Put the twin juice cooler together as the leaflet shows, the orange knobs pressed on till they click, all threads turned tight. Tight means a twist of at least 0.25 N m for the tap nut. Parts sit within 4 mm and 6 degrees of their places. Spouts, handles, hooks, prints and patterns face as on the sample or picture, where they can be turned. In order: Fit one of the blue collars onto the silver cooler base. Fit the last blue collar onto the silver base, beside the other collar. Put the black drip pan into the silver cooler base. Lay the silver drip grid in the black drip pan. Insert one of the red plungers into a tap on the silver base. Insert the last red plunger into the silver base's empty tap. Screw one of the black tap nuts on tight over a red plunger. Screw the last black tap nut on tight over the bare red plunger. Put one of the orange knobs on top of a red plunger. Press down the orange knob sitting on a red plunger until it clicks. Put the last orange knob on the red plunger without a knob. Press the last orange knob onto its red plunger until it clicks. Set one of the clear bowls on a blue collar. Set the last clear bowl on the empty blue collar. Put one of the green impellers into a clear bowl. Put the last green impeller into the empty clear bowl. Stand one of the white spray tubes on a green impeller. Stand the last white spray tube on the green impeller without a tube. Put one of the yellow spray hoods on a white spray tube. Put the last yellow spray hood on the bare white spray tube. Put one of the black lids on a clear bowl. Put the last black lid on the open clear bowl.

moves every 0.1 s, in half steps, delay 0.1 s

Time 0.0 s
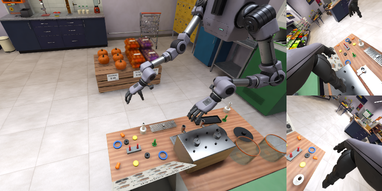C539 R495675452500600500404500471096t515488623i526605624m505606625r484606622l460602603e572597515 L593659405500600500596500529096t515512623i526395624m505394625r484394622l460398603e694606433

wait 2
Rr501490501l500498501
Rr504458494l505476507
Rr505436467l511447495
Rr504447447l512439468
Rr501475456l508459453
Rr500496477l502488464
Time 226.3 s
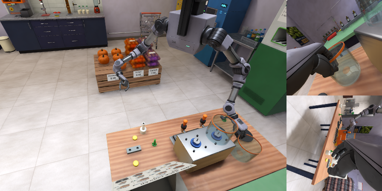C539 R463706526483564425598501478036t515521625i523572625m505572626r489540566l473538559e506641609 L688721410516593467458536583000t515460623i521447624m505448626r488458557l473461552e694629496

R501458498e500458500 L498454499e502458501
R501460498e500460500 L500458500e499460502
R501458498e500458500 L500456500e499458502
R500458500e500456500 L500456500e499458502
R500458500e500456500 L500456500e499458502
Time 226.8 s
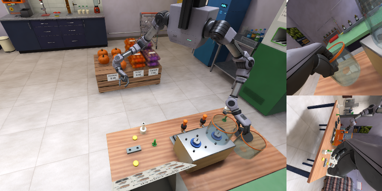C539 R463694526483564425598501478036t515521625i523572625m505572626r489540566l473538559e506630609 L688709409516593467458536583000t515460623i521447624m505448626r488458557l472461551e695617496

R500456500e500456500 L500456500e500456500
R500460500e501460498 L501458498497500497500e499460502
R500460500e500458500 L501458498e500460500
R501464498e501462498 L500460500e499462502
R501470498e504464493 L500468500e494466500
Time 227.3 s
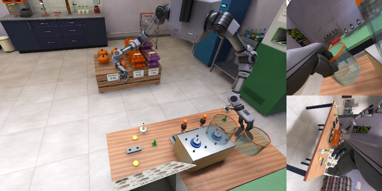C539 R463683526483564425598501478036t515521625i523572625m505572626r489540566l473538559e506619609 L688698409516593467458537583000t515460623i521447624m505448626r488458557l472461551e695606496

R500484500e504476490 L500482500e492480501
hold
L500498500
R501498498
hold
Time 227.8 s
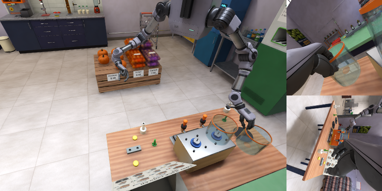C539 R463680526483564425598500478036t515521625i523572625m505572626r489540566l473538559e506614608 L688695409517593467458537583000t515460623i521447624m505448626r488458557l472461551e694602496

hold
L495484488
L487464470
L475438446498498499500
L465420430
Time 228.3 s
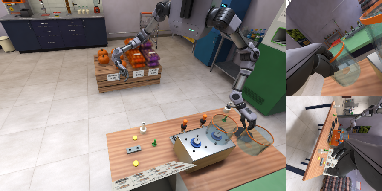C539 R463680526483564425598500479036t515521625i523572625m505572626r489540566l473538559e506614608 L686691405517593467458537583000t515460623i521447624m505448626r488458557l472461551e695600495

L453412420
L443412419
L429414420498504499500
L424420423498506499500
L413430430497510500500
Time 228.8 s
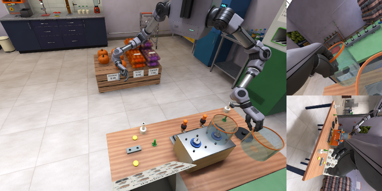C539 R463680526483564425598500479036t515521625i523572625m505572626r489540566l473538559e506614608 L671669385516593467459537583000t515460623i521447624m505448626r488458557l472461551e698592478

L402438439497512500500
L389450448498516499500
L379460459498520499500
L376474478497524500500
L374486496497526500500
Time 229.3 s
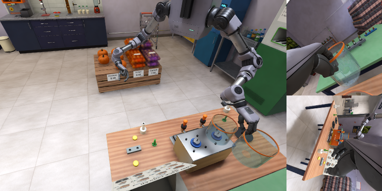C539 R463680526483564425598501478036t515521625i523572625m505572626r489540566l473538559e506614608 L643656371512593465470537588000t515460623i521447624m505448626r488458557l472461551e687603471

L374498518498526499500i499518491m500522485r500499499l500499499
L377506539498526499500
L384508561497526500500
L401510578497524500500
L420508595499520502500
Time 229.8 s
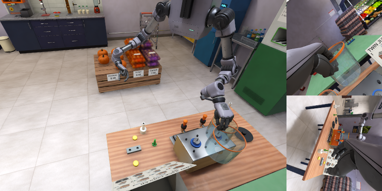C539 R463680526483564425598501478036t515521625i523572625m505572626r489540566l473538559e506614608 L611656380504593463491537592000t515460623i521447624m505448625r488457556l472460550e662624481

L436506611500516500500
L458512606500512500500
L478528584
L494542550
L499550523
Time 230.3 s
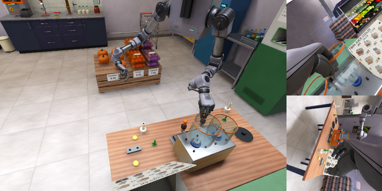C539 R463680526483564425598500478036t515521625i523572625m505572626r489540566l473538559e506614608 L598661404500593463501537593000t515460623i521447624m505448625r488457556l472460550e649629508

L502538504
hold
hold
L500498500
hold
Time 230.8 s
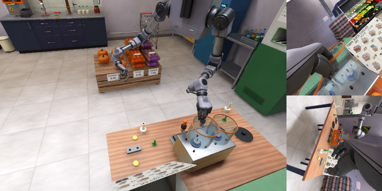C539 R463680526483564425598500479036t515521625i523572625m505572626r489540566l473538559e506614608 L598667406500593463501537593000t515460623i521447624m505448625r488457556l472460550e649629511

L497500500497500500500
L496504499494500500500
L494506500492500501500
L493506502492500501500
L496508502
L497508500
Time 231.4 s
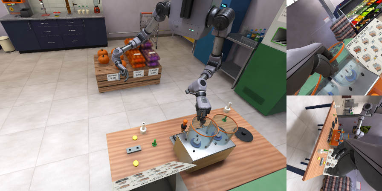C539 R463680526483564425598500478036t515521625i523572625m505572626r489540566l473538559e506614608 L597669406500591460501540591000t515460623i521447624m505448625r488457556l472460550e648629512

L498508499
L500508500497500500500
L500510500
L501510498
L500508500
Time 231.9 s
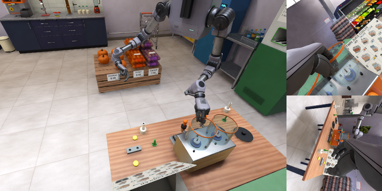C539 R463680526483564425598500478036t515521625i523572625m505572626r489540566l473538559e506614608 L597672406499591459501541591000t515460623i521447624m505448625r488457556l472460550e648629511

L500508500
L500510500
L500508500
L500508500
L500510500
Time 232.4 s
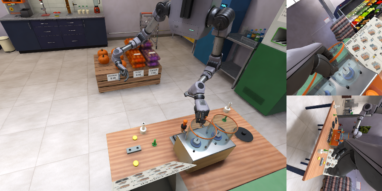C539 R463680526483564425598500478036t515521625i523572625m505572626r489540566l473538559e506614608 L597675406499591459501541591000t515460623i521447624m505448625r488457556l472460550e648629511

L500510500
L498506499
L500508500
L500508500
L500508500
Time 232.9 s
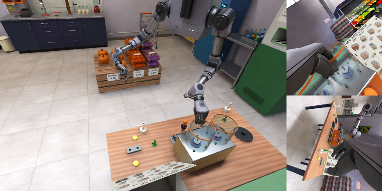C539 R463680526483564425598500478036t515521625i523572625m505572626r489540566l473538559e506614608 L597678406499591459501541591000t515460623i521447624m505448625r488457556l472460550e648629510

L500508500
L501506498t507464479m500523484
hold
L500502500
hold
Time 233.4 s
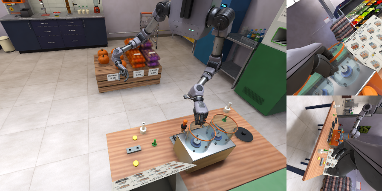C539 R463680526483564425598500479036t515521625i523572625m505572626r489540566l473538559e506614608 L597680406499591459501541591000t515460623i521447624m505448625r488457556l472460550e648629510

Lt506465481m500522485
L500502500500500500500t503482493i499509497m500511494
Lt500501500i500501500m500501500
Li500499500m500499500
L502502501
Lt500500499i500499499m500499499
Lt500501499i500499499m500499499
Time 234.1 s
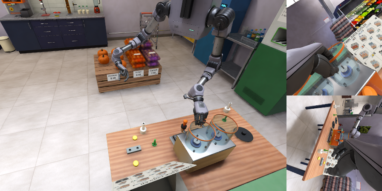C539 R463680526483564425598500478036t515521625i523572625m505572626r489540566l473538559e506614608 L597679406499591459501541591002t515462623i521445625m505446626r488457556l472460550e647629510

Lt500505500i500495499m500495499r500501501l500500501
L500500500t500509501i501492500m500491499r500502505l500501504
Lt500507502m500492500r500503506l500501505
L500492500t500504501i500496501r500502507
L500470500t500504501i500496501m500496501r500501506l500501504
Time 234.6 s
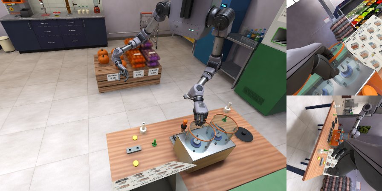C539 R463680526483564425598500479036t515521625i523572625m505572626r489540566l473538559e506614608 L597680406499591459501541591016t515469624i522438624m505438625r488459560l472461554e648629510

L500446500t500507500i501493501m500494500l500501504
L498426499500502500500t500508500i501492500m500492500
L492418503500508500500l500501502
L472428510501526498500m500497500
L450444518501546498500
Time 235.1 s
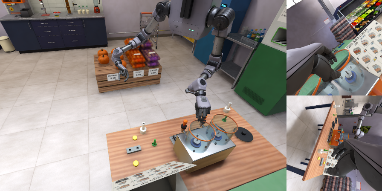C539 R463680526483564425598500479036t515521625i523572625m505572626r489540566l473538559e506614608 L596665406498591459503541591033t515477624i523429625m505429625r489460566l473462559e648628512

L439456521500558500500
L435462523499562502500
L435464523500562500500
L433462522500562500500
L433462522500562500500
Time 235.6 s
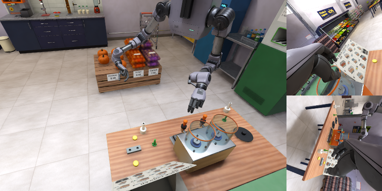C539 R463680526483564425598500479036t515521625i523572625m505572626r489540566l473538559e506614608 L580653412480591465546541579035t515478624i523428625m505428625r489460566l473462559e648628514

L432462523502564501500
L432462523502564501500
L435464520502562501500
L446472517502552501500
L458478511502540501500
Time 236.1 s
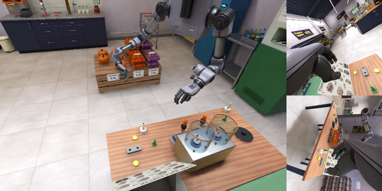C539 R463680526483564425598500478036t515521625i523572625m505572626r489540566l473538559e506614608 L562644418464591480580541543035t515478624i523428625m505428625r489460566l473462559e649630497

L478488507503522500500
hold
hold
L501502498500500500500
hold
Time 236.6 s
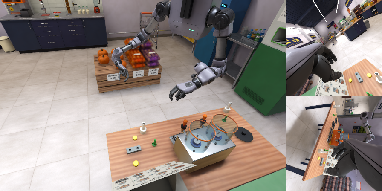C539 R463680526483564425598500479036t515521625i523572625m505572626r489540566l473538559e506614608 L557640420461591488587541528035t515478624i523428625m505428625r489460566l473462559e648629489

L500502500
hold
R500506500e500506500 L500508500e500506500
R500518500e500518500 L500518500e501518498
R500532500e500532500 L500530500e501530498
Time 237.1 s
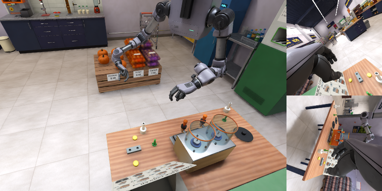C539 R463681526483564425598501479036t515521625i523572625m505572626r489540566l473538559e506614608 L556642420461591488587541527035t515478624i523428625m505428625r489460566l473462559e648630489

R500540500e501540498 L500540500e500538500
R500550500e502546494 L500550500e500542503
R500552500e502548494 L500552500e500544503
R500550500e501548496 L500550500e502544501
R500546500e501544498 L500546500e500544500
